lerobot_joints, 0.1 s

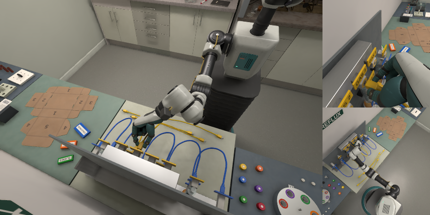R joints 72 0 64 -34 -91 85, 711 -324 1166, 62 6 -78, 8 -100 -1, 5, tips 16 33 124, 15 62 126, 7 45 62, -10 42 56, -22 42 51. Torso joints 313. Base. Camera 858 -164 1679, -52 -24 -82, -37 93 -4
{"j1.pos": 71.5, "j2.pos": -0.4, "j3.pos": 63.5, "j4.pos": -34.1, "j5.pos": -90.7, "j6.pos": 85.4, "grip.pos": 5, "thumb_x.pos": 16.4, "thumb_y.pos": 33.2, "thumb_z.pos": 123.9, "index_x.pos": 15.5, "index_y.pos": 61.5, "index_z.pos": 125.7, "middle_x.pos": 6.7, "middle_y.pos": 44.8, "middle_z.pos": 62.4, "ring_x.pos": -9.7, "ring_y.pos": 42.2, "ring_z.pos": 56.0, "little_x.pos": -21.9, "little_y.pos": 42.0, "little_z.pos": 50.9, "t1.pos": 313.4, "forward.pos": 0.0, "left.pos": 0.0, "turn_left.pos": 0.0}

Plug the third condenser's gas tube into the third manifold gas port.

{"j1.pos": 67.6, "j2.pos": 0.7, "j3.pos": 71.8, "j4.pos": -30.4, "j5.pos": -91.1, "j6.pos": 81.3, "grip.pos": 11, "thumb_x.pos": 15.4, "thumb_y.pos": 28.2, "thumb_z.pos": 123.8, "index_x.pos": 15.0, "index_y.pos": 65.4, "index_z.pos": 125.2, "middle_x.pos": 6.6, "middle_y.pos": 44.3, "middle_z.pos": 64.9, "ring_x.pos": -9.8, "ring_y.pos": 41.9, "ring_z.pos": 57.5, "little_x.pos": -21.7, "little_y.pos": 41.0, "little_z.pos": 52.8, "t1.pos": 313.4, "forward.pos": -0.1, "left.pos": 0.0, "turn_left.pos": 0.0}
